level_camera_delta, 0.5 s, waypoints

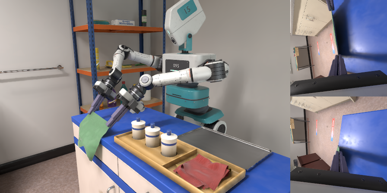R -297 352 1082, -49 73 -48, 59 68 44, 2. L -166 351 905, -67 71 -21, 59 68 43, 2. Base. Camera 404, 0 24 97, 100 1 0

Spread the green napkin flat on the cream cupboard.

R530510530504501496498 L540510520504499494498 B500500500
